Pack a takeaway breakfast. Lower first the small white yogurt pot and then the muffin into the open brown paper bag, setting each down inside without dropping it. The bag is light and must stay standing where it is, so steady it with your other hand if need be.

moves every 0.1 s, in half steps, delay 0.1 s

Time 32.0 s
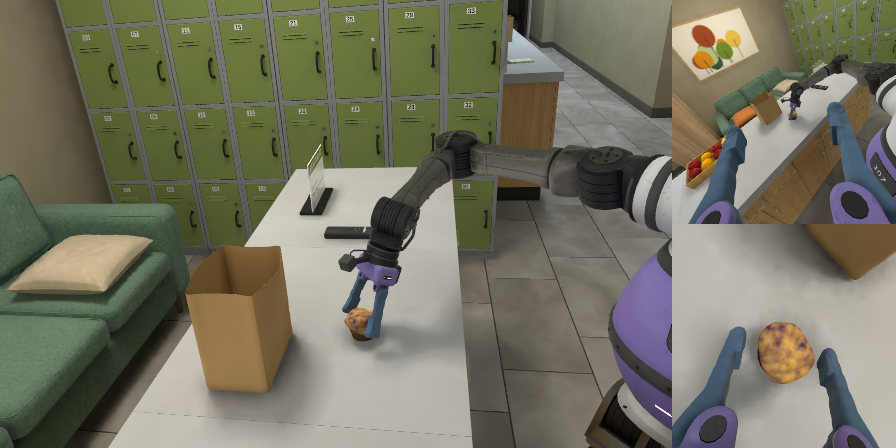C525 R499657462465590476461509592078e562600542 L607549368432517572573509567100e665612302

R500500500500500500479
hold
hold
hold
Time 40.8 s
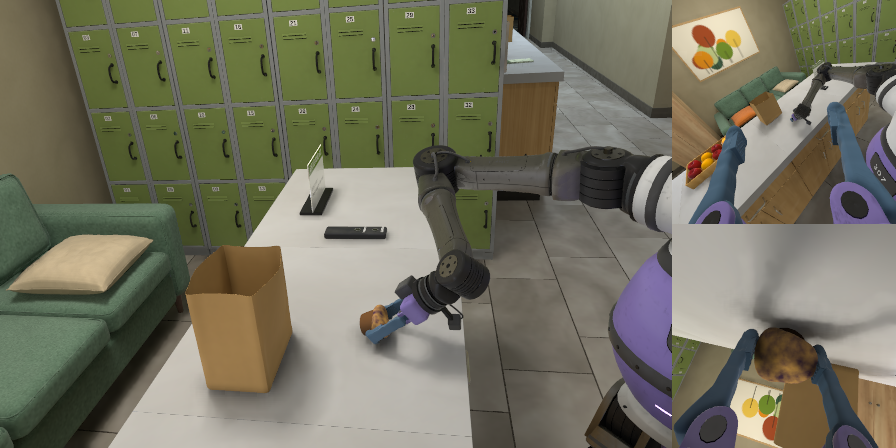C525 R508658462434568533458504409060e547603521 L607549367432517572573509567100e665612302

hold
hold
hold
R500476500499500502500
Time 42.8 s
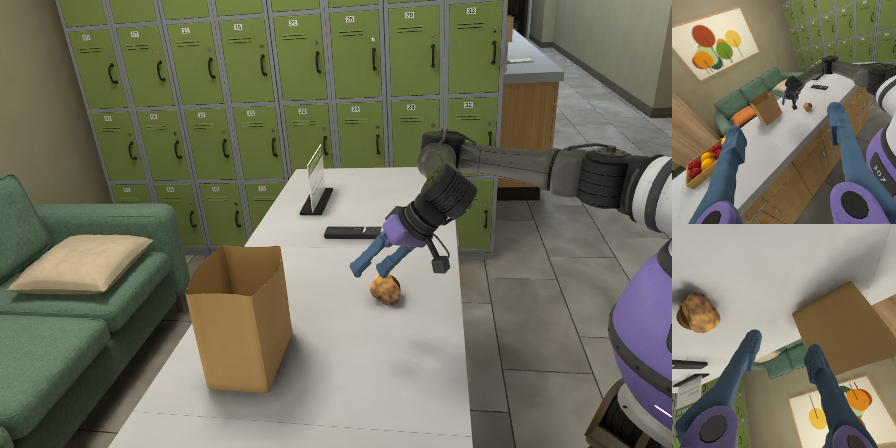C525 R505626460437576519431457442060e551595528 L607549368432517572573509567100e665612301

hold
hold
hold
R504510512500508493500
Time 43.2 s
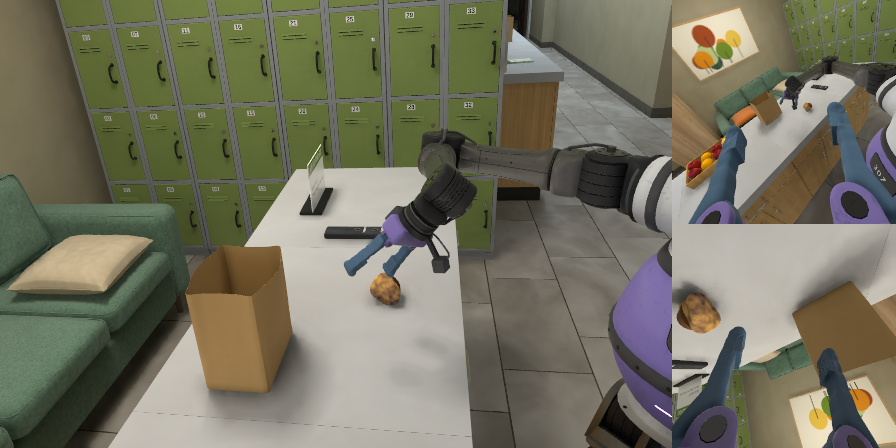C525 R505626460437576519431457442090e551595528 L607549368432517572573509567100e665612302

R506518523497518486500
R507520526496526481500
R508518524497528479500
R509518523500530478500
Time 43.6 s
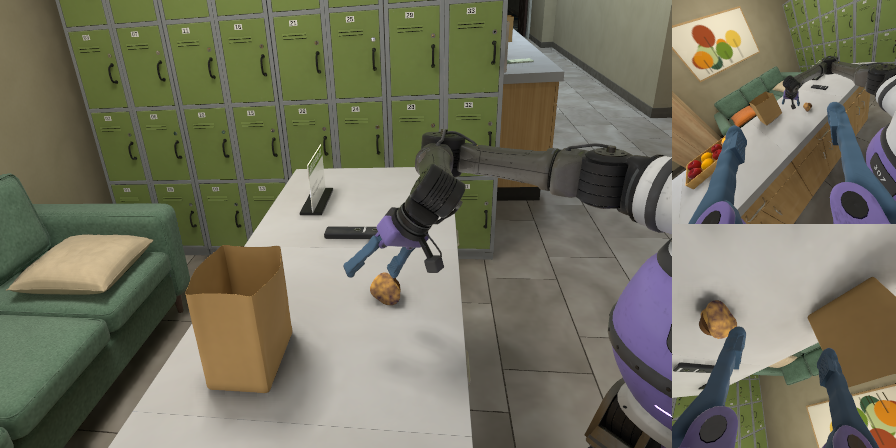C525 R506630466452583527417466456090e551595528 L607549368432517572573509567100e665612302

R506516523502530479500
R506516523502530482500
R507516522504532483500
R507516522507532483500e491490482
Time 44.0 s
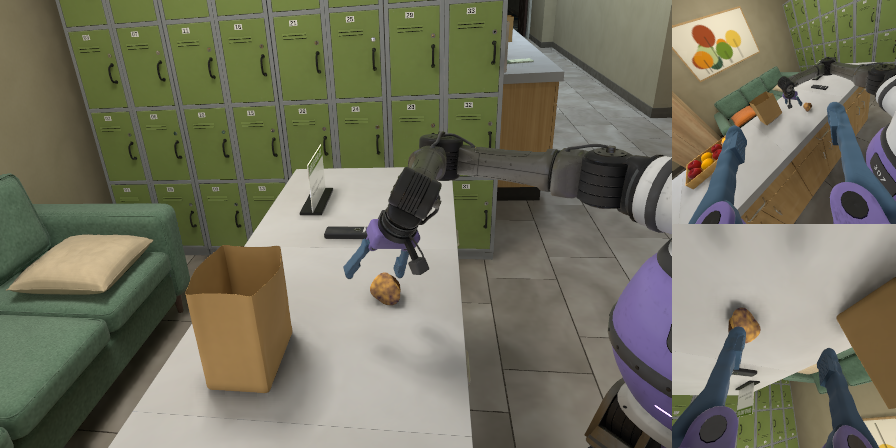C525 R508634471472588538405480477090e549596525 L607549368432517571573509567100e665612301

R507518522507532483500e495474487
R509516523508532484500e495468487
R509514523510530485500e494470484
R507514522513530485500e493468481
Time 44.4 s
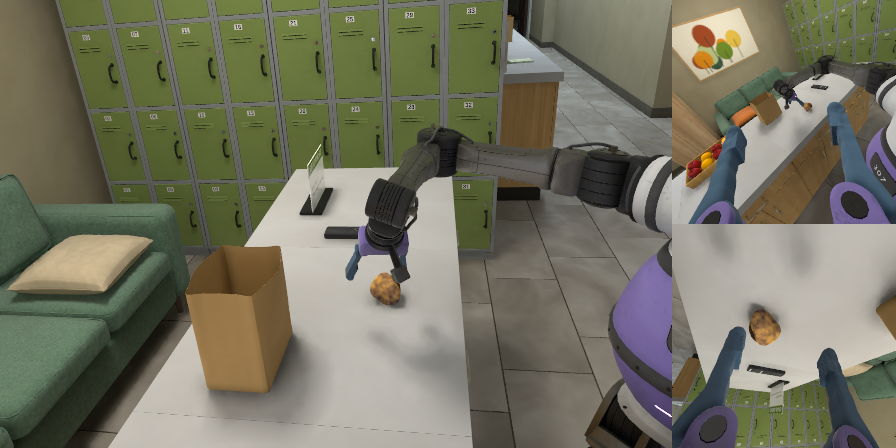C525 R510637475494588548400493500090e547590522 L607549368432517571573509567100e665612302

R506514523515530486500e492468476
R506514523516530487500e494468477
R507514522515530488500e492474473
R508516524514526490500e493482478
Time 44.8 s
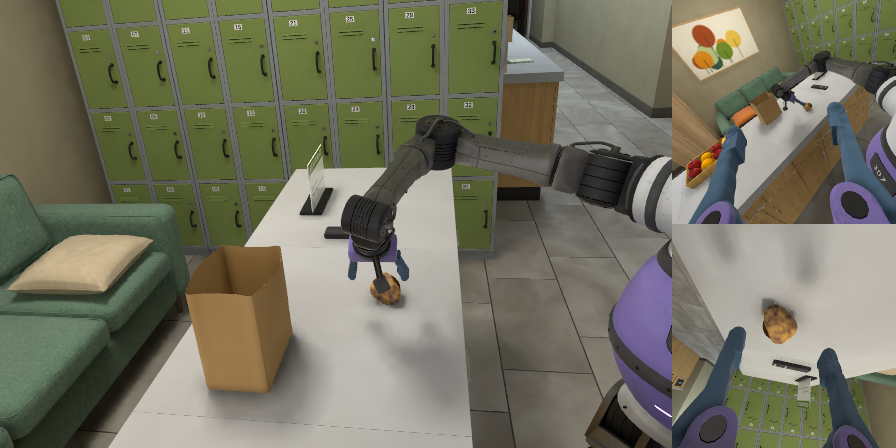C525 R511640481515581557403502523090e546583516 L607549368432517571573509567100e665612301

R507516526513520492500e496490485
R503510517508512496500e499496494
Re499498497
hold
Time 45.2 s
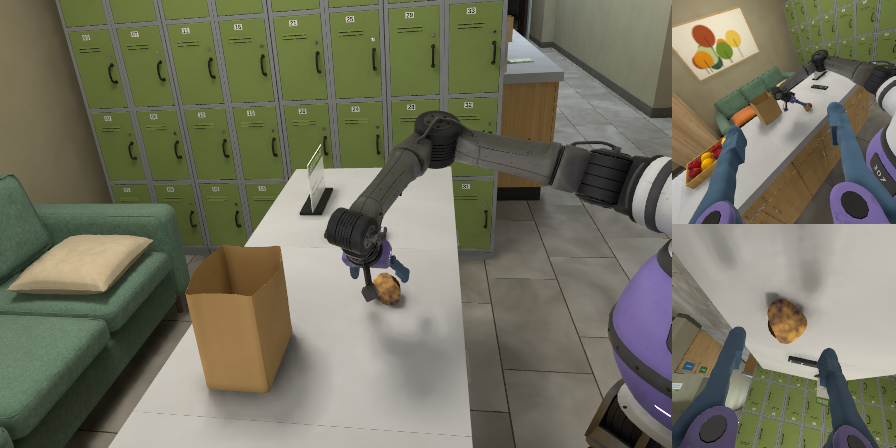C525 R512643484524577559406504533090e545582514 L607549368432517571573509567100e665612301

hold
R508520513506498499500
R515542524509498497500
R515558532511498495500
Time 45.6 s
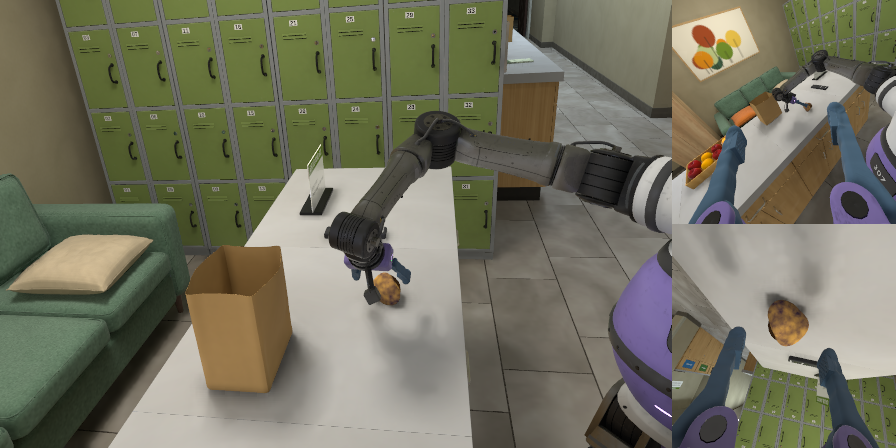C525 R514647487524574563405504532090e545584515 L607549367432517572573509567100e665613302

R512560532511498495496
R511550527507500497500
R508534517
R504518508
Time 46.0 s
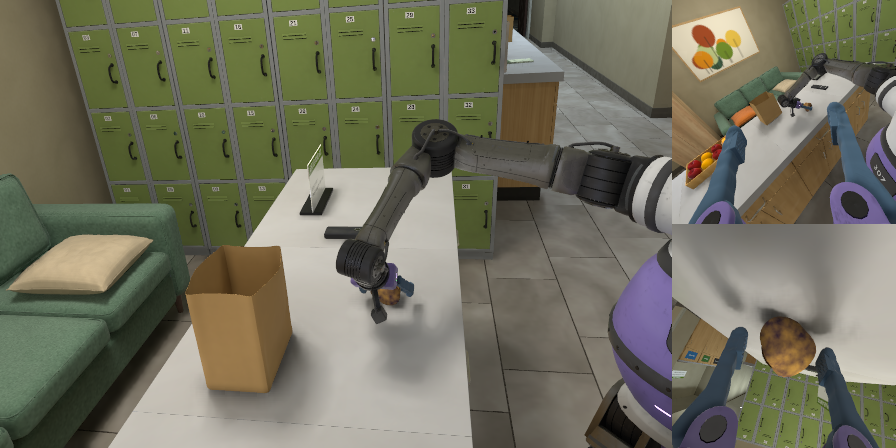C525 R516658492525570566405504532086e545588516 L607549368432517572573509567100e665612302

hold
hold
R500498500500500500486
hold
hold
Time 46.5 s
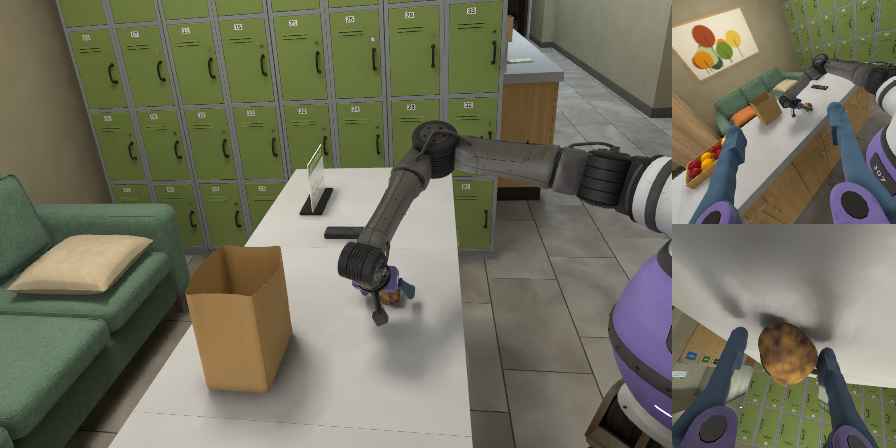C525 R516658493525570566405504532085e545588516 L607549368432517572573509567100e665612302

hold
hold
hold
R498500499500500500488
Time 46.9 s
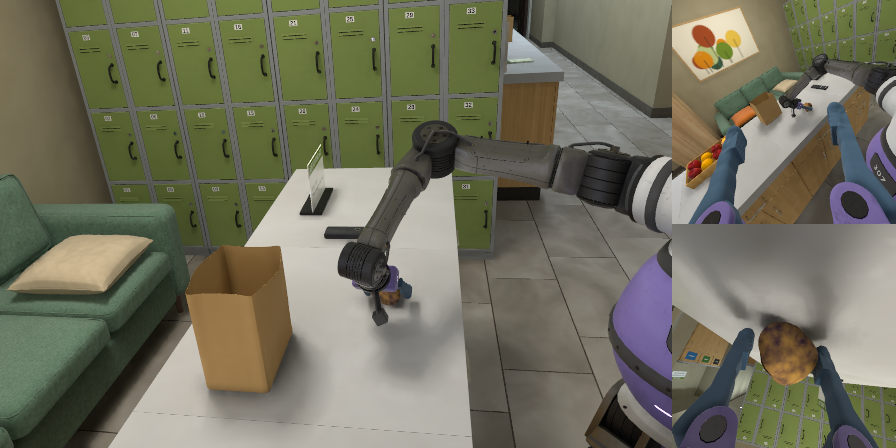C525 R516658493525570566405504532072e545588516 L607549368432517572573509567100e665612302

hold
hold
hold
R500500500500500500494
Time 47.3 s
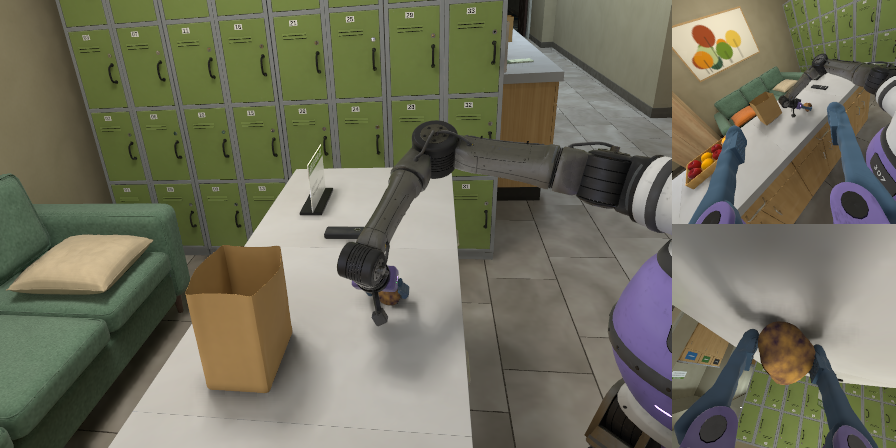C525 R516658493525570566405504532060e545588516 L607549368432517572573509567100e665612302

hold
R500500500500500500490
hold
R502500501500500500496
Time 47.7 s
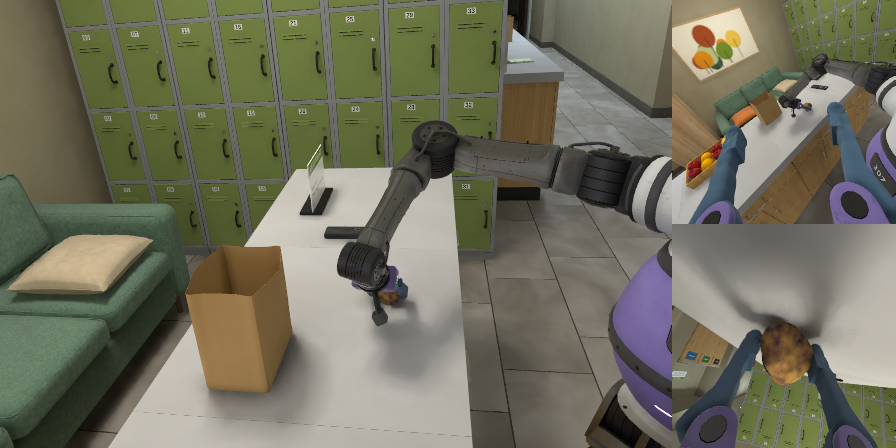C525 R516658493525570566405504532053e545588516 L607549367432517572573509567100e665612302

hold
hold
hold
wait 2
R500496500
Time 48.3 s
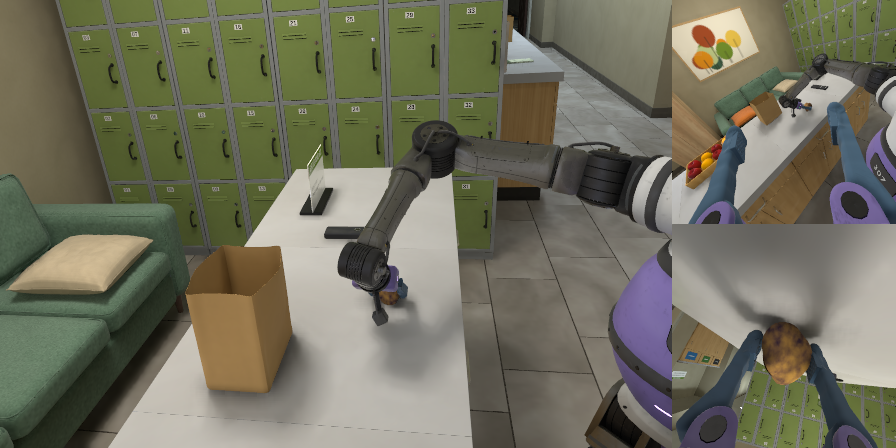C525 R516658493526570566405504532052e545588516 L607549367432517572573509567100e665612302

R500488500
R498484499
R500482500
R500484500
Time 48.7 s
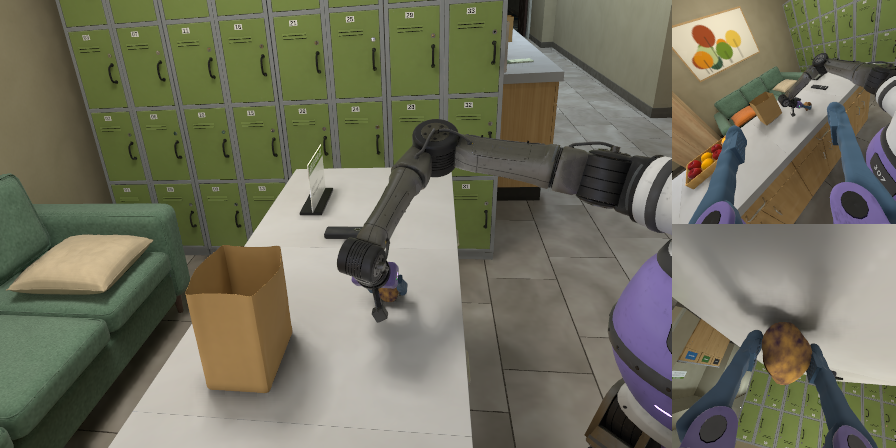C525 R516655493525570566405504532052e545587517 L607549367432517572573509567100e665612302

R500486500
hold
R500496500
hold
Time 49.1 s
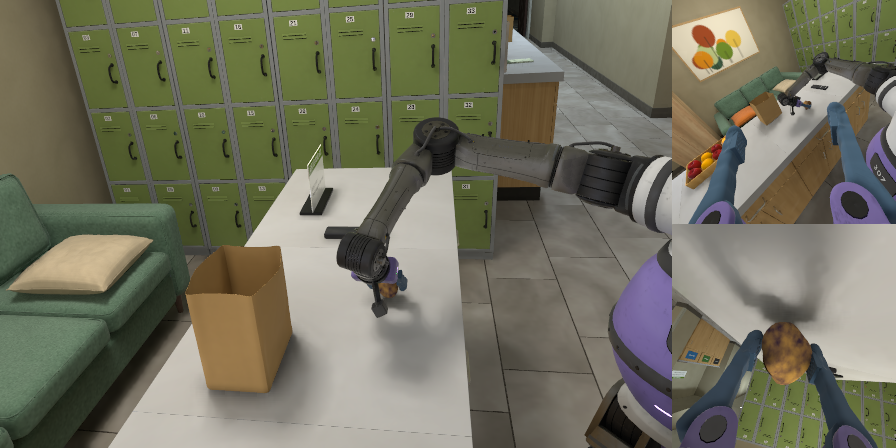C525 R516653493525570566405505532052e546587517 L607549368432517572573509567100e665612302

hold
R500484500501500503500
R500464500499500504500
R498448499494504508500e513470516
R495436497491506513500e516458516
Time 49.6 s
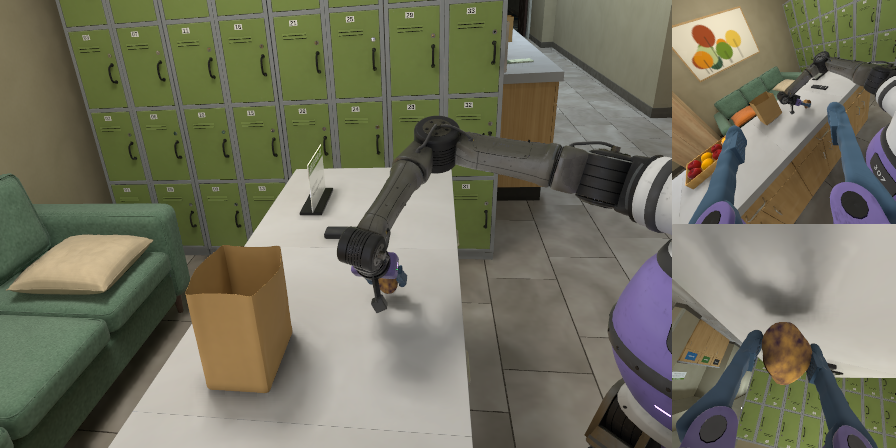C525 R516648493524572566405502532052e547584519 L607549368432517572573509567100e665612302

R491428492488508521500e520460521
R487426491485512526500e522468525
R482428488482514527500e520476523
R475430483482514527500e517482518
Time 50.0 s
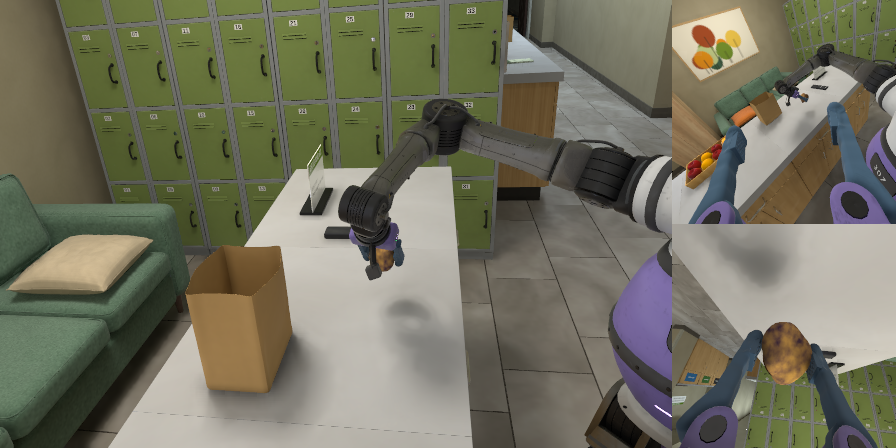C525 R513633491516581556409490540052e552576525 L607549367432517572573509567100e665613302

R470432480482516527500e512482508
R465436477480516525500
R459440472480516525500
R452444470480516525500
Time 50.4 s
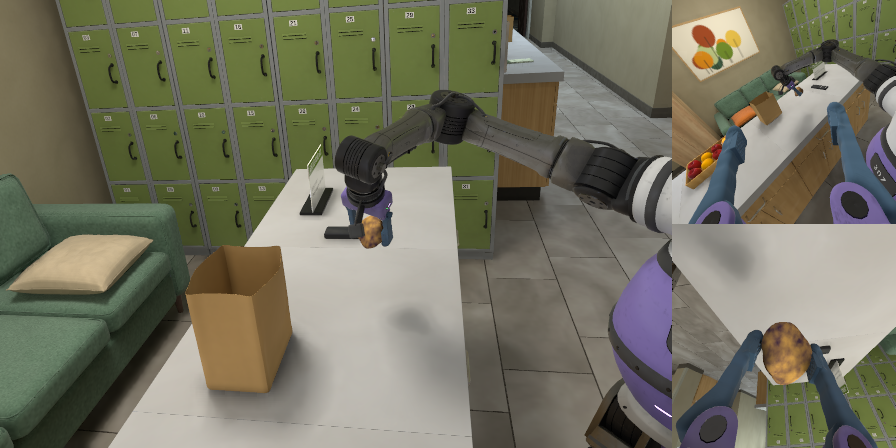C525 R506618486504591542417480552052e554572525 L607549367432517572573509567100e665612301

R449450468479516524500
R446456466477516523500
R441462462477516523500
R440468460477516523500
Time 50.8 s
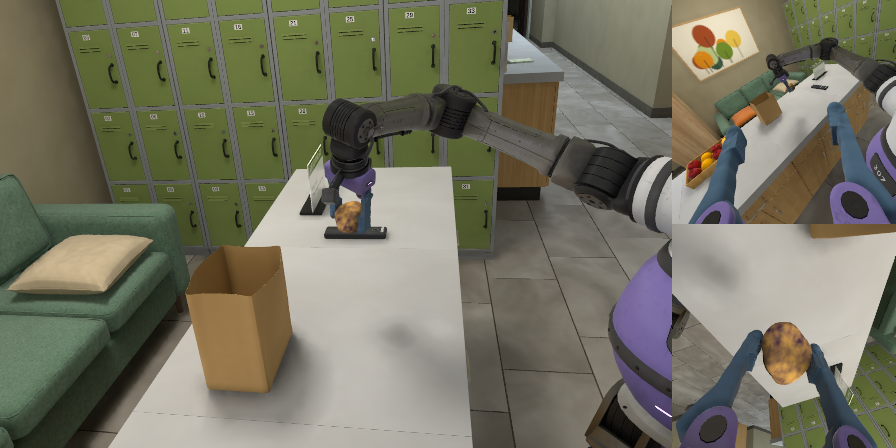C525 R495607479492596526429476566052e553569521 L607549368432517571573509567100e665612301

R439474459475516522500e492484476
R436478459475516522500
R434482458475516519500
R434486458473516518500
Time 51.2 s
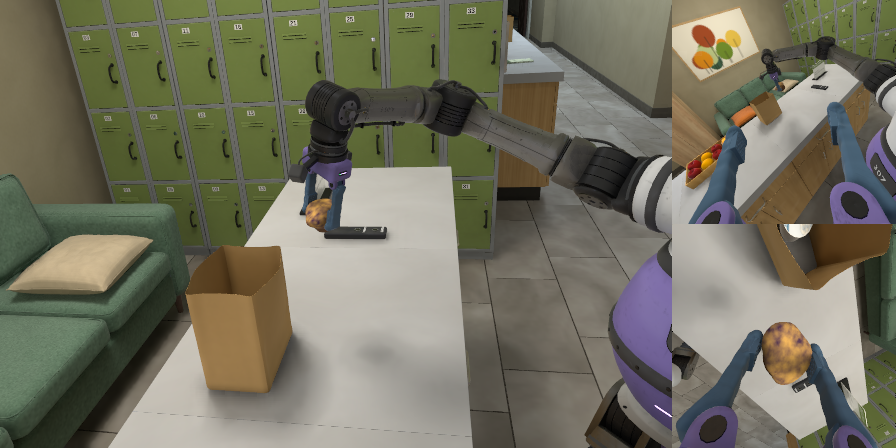C525 R481602470479597510442479579052e550567515 L607549368432517571573509567100e665612301

R433490457473516518500
R433492457473516518500
R433494457472516517500
R433496457472516517500
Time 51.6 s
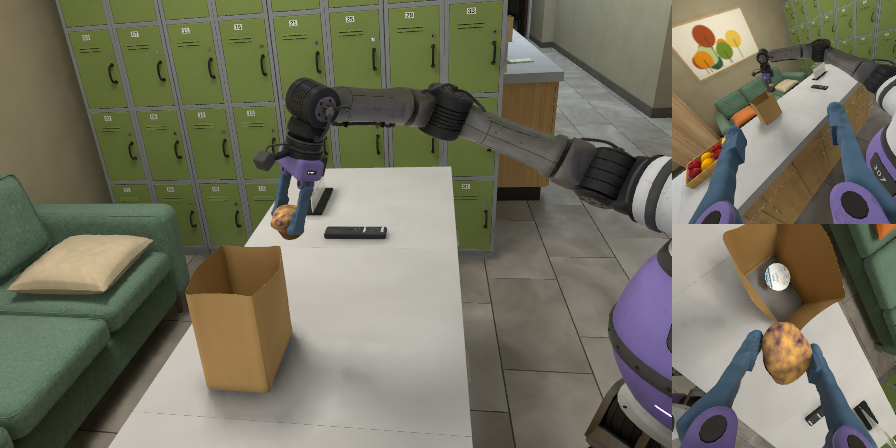C525 R466599460467594494454489588052e547568508 L607549368432517571573509567100e665612301

R433500457470516516500
R433500457470516516500
R434502458475512512500
R438504460480508508500
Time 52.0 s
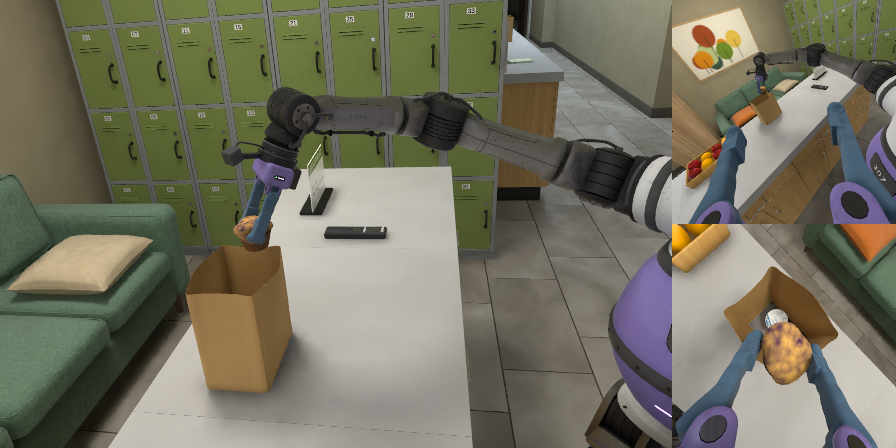C525 R451599451455587479466505594052e544571499 L607549368432517571573509567100e665612301

R450512466488506507500
R465516477495504504500
R483510489
R495504497
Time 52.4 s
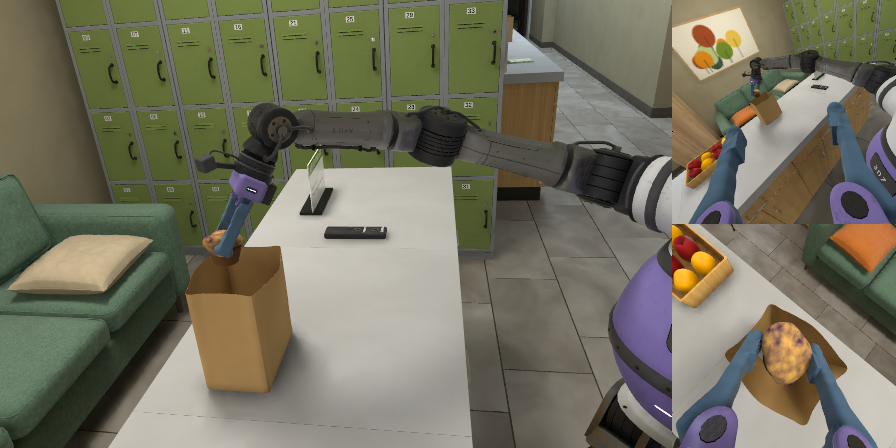C525 R442601445452584474469512594052e541574487 L607549367432517571573509567100e665612301

R500500500499500502500
hold
hold
hold
